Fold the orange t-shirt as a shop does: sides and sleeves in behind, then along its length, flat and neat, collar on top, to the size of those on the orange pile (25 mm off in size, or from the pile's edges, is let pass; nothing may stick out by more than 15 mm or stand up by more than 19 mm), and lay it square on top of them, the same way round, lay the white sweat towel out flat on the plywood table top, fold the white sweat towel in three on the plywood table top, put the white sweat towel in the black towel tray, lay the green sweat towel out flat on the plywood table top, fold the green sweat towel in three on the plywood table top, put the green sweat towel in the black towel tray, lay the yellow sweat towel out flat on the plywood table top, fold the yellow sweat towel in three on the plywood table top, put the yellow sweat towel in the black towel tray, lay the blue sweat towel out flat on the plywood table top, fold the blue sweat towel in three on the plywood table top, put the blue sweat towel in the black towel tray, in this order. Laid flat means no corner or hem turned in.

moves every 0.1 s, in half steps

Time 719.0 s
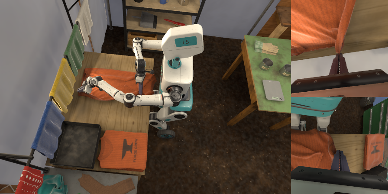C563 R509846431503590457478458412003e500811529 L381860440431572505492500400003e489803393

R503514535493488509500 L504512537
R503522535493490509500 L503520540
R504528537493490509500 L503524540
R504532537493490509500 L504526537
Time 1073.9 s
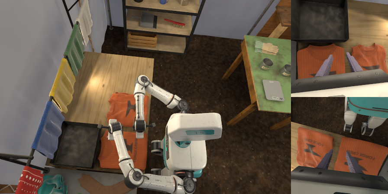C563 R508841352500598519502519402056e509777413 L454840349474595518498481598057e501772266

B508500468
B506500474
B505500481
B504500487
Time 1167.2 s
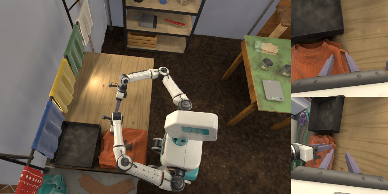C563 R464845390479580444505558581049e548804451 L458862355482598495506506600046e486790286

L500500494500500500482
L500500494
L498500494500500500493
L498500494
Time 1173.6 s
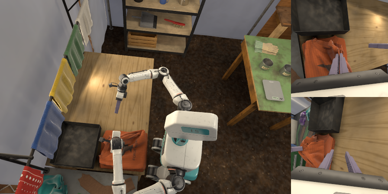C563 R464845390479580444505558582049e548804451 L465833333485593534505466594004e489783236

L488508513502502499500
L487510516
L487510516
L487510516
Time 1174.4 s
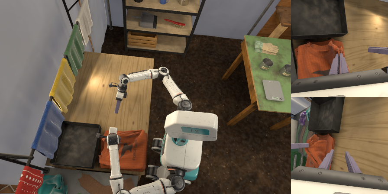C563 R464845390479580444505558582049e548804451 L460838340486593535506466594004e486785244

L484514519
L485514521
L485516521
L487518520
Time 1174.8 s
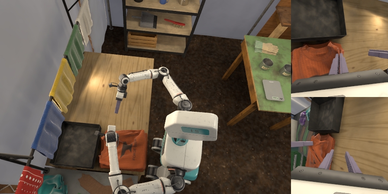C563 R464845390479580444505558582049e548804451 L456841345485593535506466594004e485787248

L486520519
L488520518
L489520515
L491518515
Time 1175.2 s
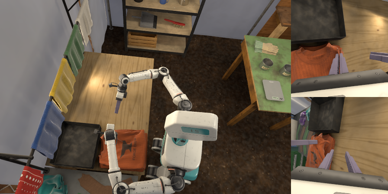C563 R464845390479580444505558582049e548804451 L454845348485593535506466594004e484789252

L492518512500500500500
L491518510496500501500
L493520509496500501500
L493520509496500500500
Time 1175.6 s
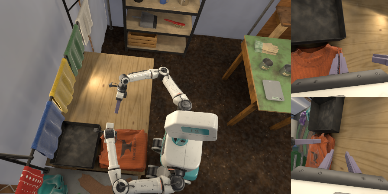C563 R464845390479580444505558582049e548804451 L452850350485593532506468595004e483790256

L494518507496500500500
L496518506496500500500
L498516505496500501500
L498514505496500501500
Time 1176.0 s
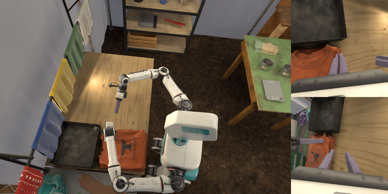C563 R464845390479580444505558582049e548804451 L451853352485594529506472596004e483792260

hold
hold
hold
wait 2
L498500501
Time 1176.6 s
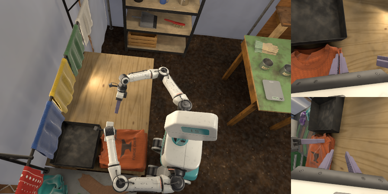C563 R464845390479580444505558582049e548804451 L451854352485595528506472596004e483792261

hold
hold
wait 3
L500506500496500500500
L497512499489500500500
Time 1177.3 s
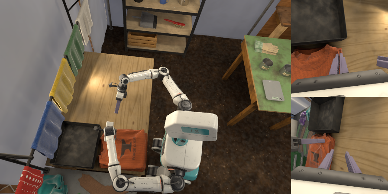C563 R464845390479580444505558582049e548804451 L451854352485595527506473596004e483792261

L498516501486500502500
L500516500486500502500
L500516500482500503500
L499518498477500503500
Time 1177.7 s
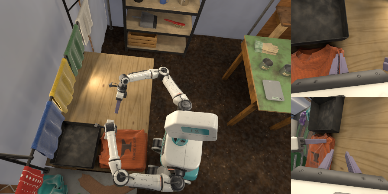C563 R464845390479580444505558582049e548804451 L451858352484597516506485599004e483791269

L500516500475500502500
L500516500473500502500
L500512500473500502500
L500512500473500502500
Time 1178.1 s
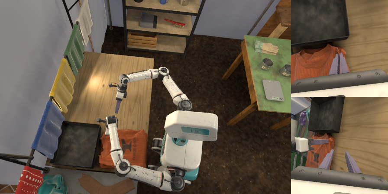C563 R464845390479580444505558582049e548804451 L451861352483598497506504600004e485790283

L500510500477500503500
L500508500482500503500
hold
hold
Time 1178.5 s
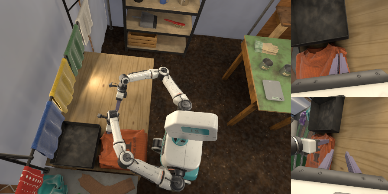C563 R464845390479580444505558582049e548804451 L451862352481597484506517598004e489790292

L499504498500500500500
hold
L500502500500500500516
L500502500499500498500
hold
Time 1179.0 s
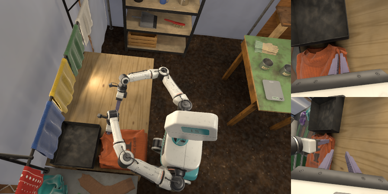C563 R464845390479580444505558582049e548804451 L451862352482597483506518598017e489790293

hold
hold
hold
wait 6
L502494506
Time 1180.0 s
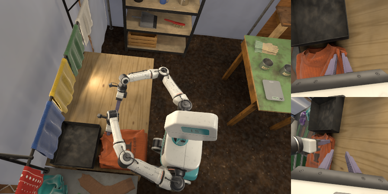C563 R464845390479580444505558582049e548804451 L451862352482597484506518598020e489791293

L502486510501500502504
L503482512
L502478510502500499506
L504474509506500500500
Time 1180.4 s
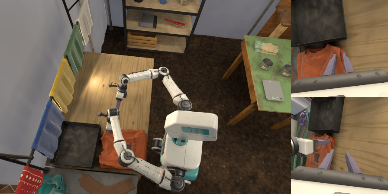C563 R464845390479580444505558582049e548804451 L451858354482597485506516598026e490789294

L504472509511500500503
L505470507514500498500
L506468504516500498500
L507468501514500498500
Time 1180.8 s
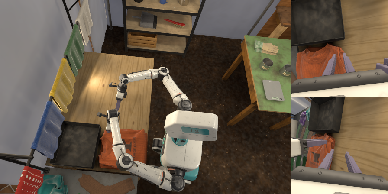C563 R464845390479580444505558581049e548804451 L452851356482598496506506600029e488786288

L506470500511500500504
L506470498507500501500
L507470495504500500500
L507470491504500500500
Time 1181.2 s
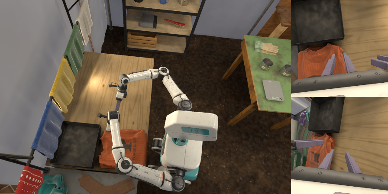C563 R464845390479580444505558581049e548804451 L454845355481598501506500600033e487782283

L508470488504500500503
L506470483504500500500
L507472480504500500500e500478468
L508472477
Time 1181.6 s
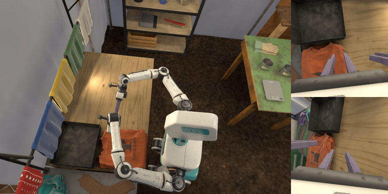C563 R464845390479580444505558581049e548804451 L455838351481598504506497600036e487778276

L507472475504500499503
L507476474504500500500
L506476472504500500500
L507478469504500500500
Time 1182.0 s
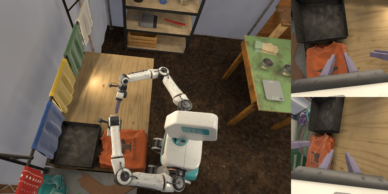C563 R464845390479580444505558581049e548804451 L457833345480598508506494600039e487776268

L507480469504500500503
L506482467
L506484467502500499500
L505486470502500499500
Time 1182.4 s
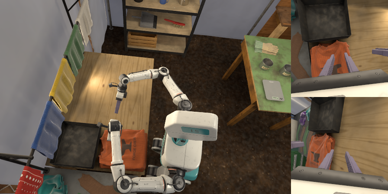C563 R464845390479580444505558581049e548804451 L458829338480597510506491599042e487774259

L505488470502500499500
L506490472502500499500
L505492474503498501503
L502494484
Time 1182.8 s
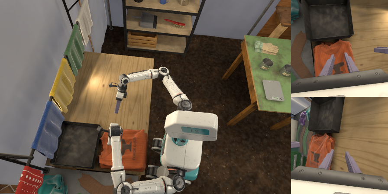C563 R464845390479580444505558581049e548804451 L459827332479597512506489599042e488774252

L500498496500500500500
hold
L500502500499500498503
hold
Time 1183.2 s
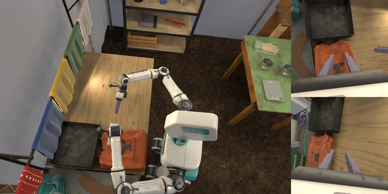C563 R464845390479580444505558582049e548804451 L459827332480597512506489599045e488774252

L500500500
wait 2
R507498497502504495500
R514498497503510490500
R518496497504512488500
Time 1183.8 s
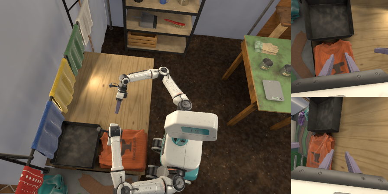C563 R465845389480582446510557582049e548803451 L459827332480597512506489599045e488774252

R521496498504512488503
R522496495506512487500
R524498495505512485500
R524496495504512483500e498484501
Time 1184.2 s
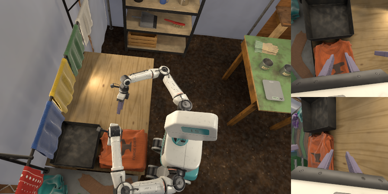C563 R470844389484585450523552582052e549801451 L459827332480597512506489599045e488774252

R526496494503514481500e501482497
R527496493503516481500
R529498492505516481500
R529496492505516481500
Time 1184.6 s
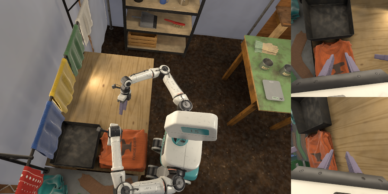C563 R476843387490589455539545580052e548798451 L459827332480597512506489599045e488774252

R531498492505518481503
R531498492507518480500
R533498491506518478500
R535500490506518478500
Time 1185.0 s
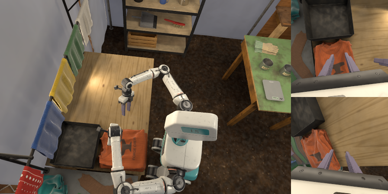C563 R483843385498591460556534575052e547796451 L459827332480597512506489599045e488774252

R535500490506518478504
R535498490505520476500
R534498488504520479500
R536500488501522482500
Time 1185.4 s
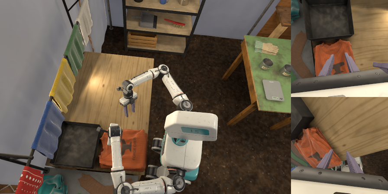C563 R491843383508593463571521567056e546795450 L459827332480597512506489599045e488774252

R537502489500524485500
R537502489497526488503e527494513
R536502488496528491500
R535502486497528493500
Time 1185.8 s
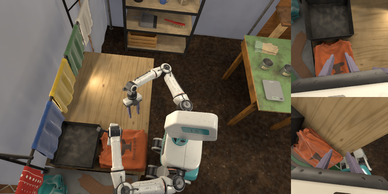C563 R499843381508591460585514551059e552794452 L459827332480597512506489599045e488774252

R535504486497528493500
R533506487497528493500
R533506487497526493500
R533506487497524493503
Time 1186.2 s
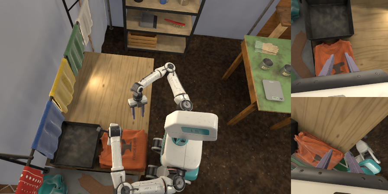C563 R506844378504590457594510532059e559795455 L459827332480597512506489599045e488774252

R531506485497524493500
R529506486497524493500
R529506486497522493504
R527508487498520494500
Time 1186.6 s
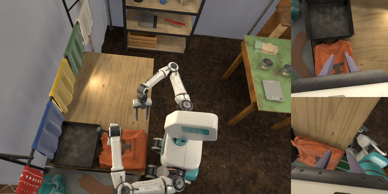C563 R513846375501589455599506514063e565796457 L459827332480597512506489599045e488774252

R525508488498518494500
R524506490498518494500
R524506490498518494500
R522506489498516494500
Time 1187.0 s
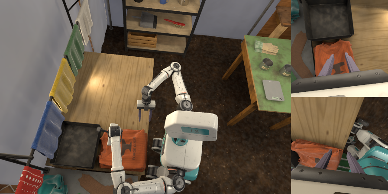C563 R518847372498589454600502500063e570797458 L459827332480597512506489599045e488774252

R518506491499512496500
R510502494499508498500
R504500499
hold
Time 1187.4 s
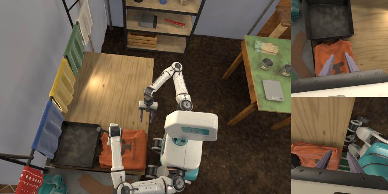C563 R520848371496588453600500493063e572797459 L459827332480597512506489599045e488774252

hold
hold
R498500490504500499500
R495502483506500500497
R493502477508498499500
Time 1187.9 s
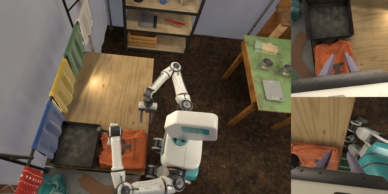C563 R520848369497590456600500493063e568796458 L459827332480597512506489599045e488774252

R494502474510498498500e447480487
R493504473513500499500
R493506473513500501495
R493508473513500499500
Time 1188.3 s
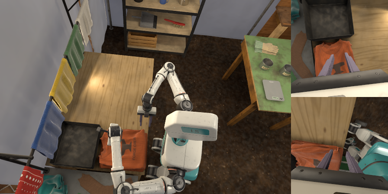C563 R519849363498593464600500494055e555792454 L459827332480597512506489599045e488774252

R494510474514500498500
R493512477514500498500
R494512479514500498497
R495514483515500500500
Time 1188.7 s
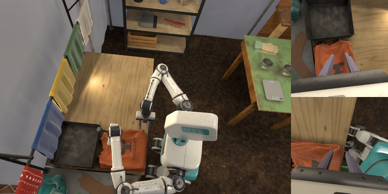C563 R517851358499597474600499494052e542789447 L459827332480597512506489599045e488774252

R497518486515500500500
R496522489513500499500
R496526491513500499500
R497528493513500499500
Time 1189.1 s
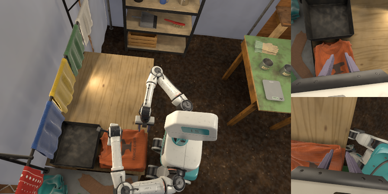C563 R516856356500599485600500494052e533787439 L459827332480597512506489599045e488774252

R498528494511500500500
R499526496509500501500
R499522498508500499500
R499512498
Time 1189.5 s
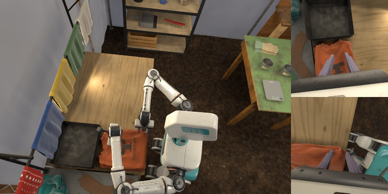C563 R516862355500600492600499494052e527788434 L459827332480597512506489599045e488774252

hold
hold
R500500500500500500490
hold
hold
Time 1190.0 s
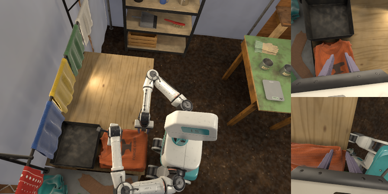C563 R516862354500600493600499494044e527788433 L459827332480597512506489599045e488774252

hold
R502500499500500500492
hold
R500500500
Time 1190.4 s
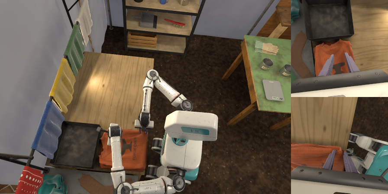C563 R516862354500600493600499494034e527788433 L459827332480597512506489599045e488774252

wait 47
R500500500500500500490
hold
hold
hold
hold
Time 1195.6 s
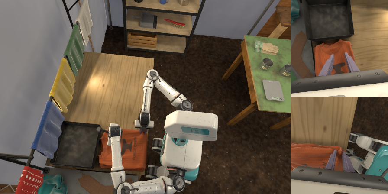C563 R516862354500600493600499494024e527788433 L459827332480597512506489599045e488774252

hold
R500500500500500500493
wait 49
R500500500500500500491
hold
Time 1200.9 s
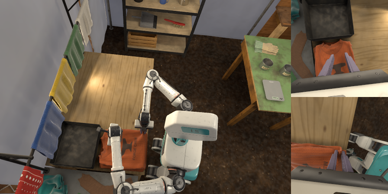C563 R516862354500600493600499494017e527788433 L459827332480597512506489599045e488774252

hold
hold
R500502500500500500492
hold
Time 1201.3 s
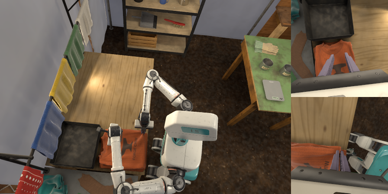C563 R516862354500600493600500494006e527788433 L459827332480597512506489599045e488774252

hold
R503500501
hold
hold
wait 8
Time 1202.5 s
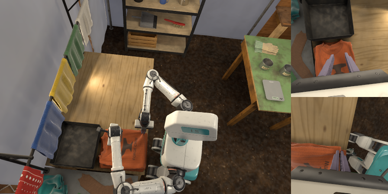C563 R516862354500600493600500494006e527788433 L459827332480597512506489599045e488774252

R503502497
R508502493
R511504489
R511504489
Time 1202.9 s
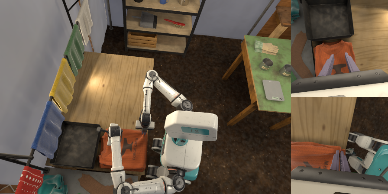C563 R517862353500600493600500494006e526788432 L459827332480597512506489599045e488774252

R511504491e494494491
R511504491500498500500
hold
hold
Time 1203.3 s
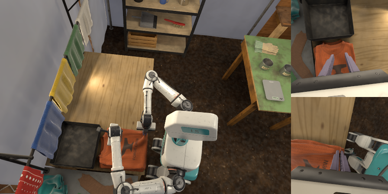C563 R519863352499600493600500494006e525787431 L459827332480597512506489599045e488774252

R502502499
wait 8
R504502499499500498509
R507502497499500498510
R512504497499502498506
R510504498500502500508
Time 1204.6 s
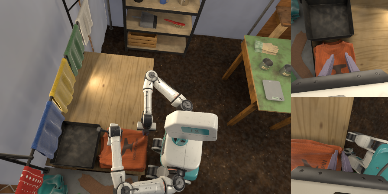C563 R520863351500600493600500494016e524787431 L459827332480597512506489599045e488774252

R511502500
R511502500500500500510
R513502499
R513502499
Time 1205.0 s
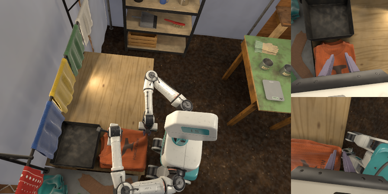C563 R523863351500600493600500493026e524787431 L459827332480597512506489599045e488774252

R513502499
R513502499
R512500497
R510500498
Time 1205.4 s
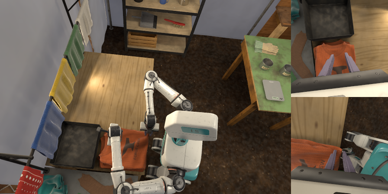C563 R525864351500600493600500493026e524787430 L459827332480597512506489599045e488774252

R511500500
R509502501
hold
R502500499
